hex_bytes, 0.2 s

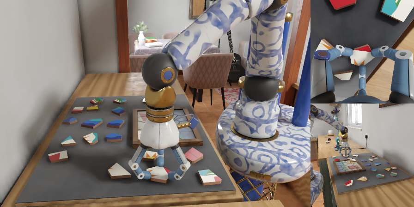R 9 384 508, 0 100 0, -5 0 -100, 47, tips 0 -32 135, 27 15 133, -27 16 133. Base. Camera 407, 0 37 93, 100 0 0

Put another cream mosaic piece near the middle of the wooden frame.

7FC7C27387FF8007C8C59800800800800800800800800800800800800
